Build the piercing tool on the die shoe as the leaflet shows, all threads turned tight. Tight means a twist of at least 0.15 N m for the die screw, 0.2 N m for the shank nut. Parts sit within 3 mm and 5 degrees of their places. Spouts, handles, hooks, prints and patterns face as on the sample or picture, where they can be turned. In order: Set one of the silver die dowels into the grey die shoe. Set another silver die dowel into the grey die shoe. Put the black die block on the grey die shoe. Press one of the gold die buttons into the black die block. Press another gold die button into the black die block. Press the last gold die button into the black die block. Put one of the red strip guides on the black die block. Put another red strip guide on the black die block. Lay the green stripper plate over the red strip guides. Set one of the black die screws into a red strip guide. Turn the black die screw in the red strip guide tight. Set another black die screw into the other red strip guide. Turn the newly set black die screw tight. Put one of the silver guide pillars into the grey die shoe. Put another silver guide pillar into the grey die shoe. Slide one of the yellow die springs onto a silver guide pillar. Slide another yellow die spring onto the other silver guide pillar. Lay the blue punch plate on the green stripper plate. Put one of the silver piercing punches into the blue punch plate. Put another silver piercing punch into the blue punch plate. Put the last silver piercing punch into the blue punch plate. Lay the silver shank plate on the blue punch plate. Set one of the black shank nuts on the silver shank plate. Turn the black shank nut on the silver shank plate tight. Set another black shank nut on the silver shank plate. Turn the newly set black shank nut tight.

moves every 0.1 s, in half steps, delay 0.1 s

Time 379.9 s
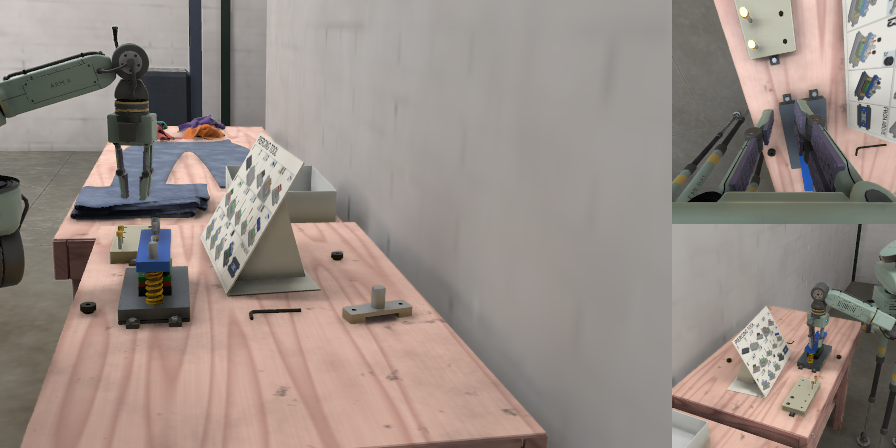C514 R400578615500600500600500502026e322549582

R452546591e492500494
R453548590e496506499
R459546579e500518507
R466544564e501528513
R478542545502500501500e500524510
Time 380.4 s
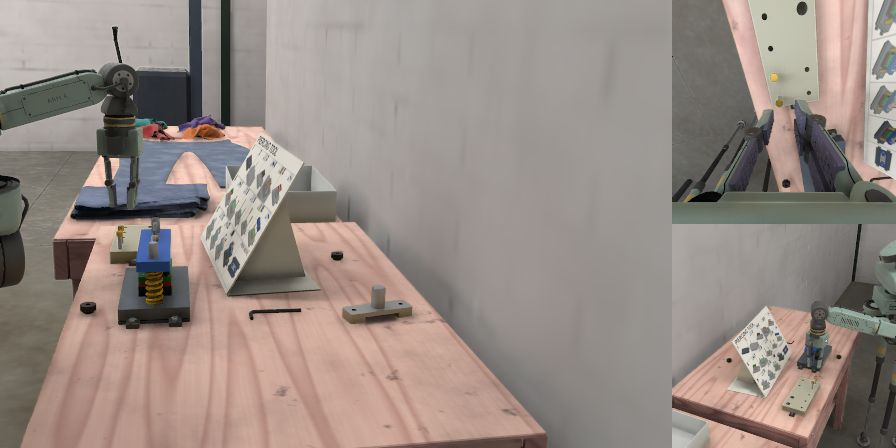C514 R389588636500600499600500502026e320553583

R487540528e498520506
R496532512
R499522504
R500512500
hold
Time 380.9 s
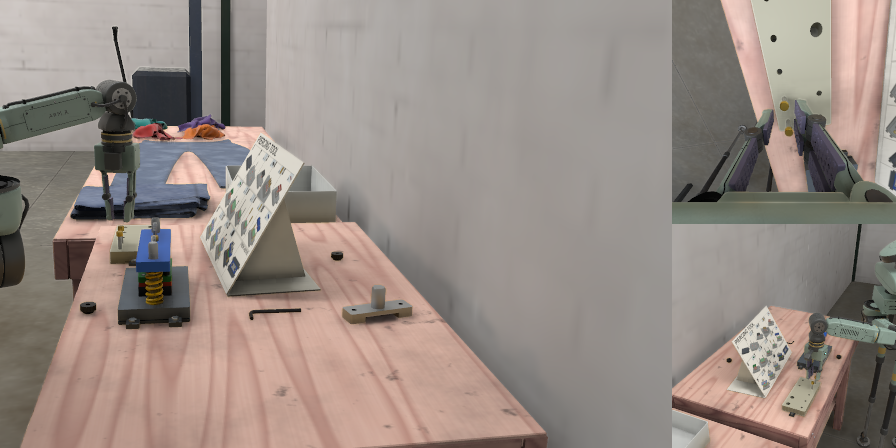C514 R385598645500600500600500502026e320558585

R500502500
R501502498
hold
hold
hold
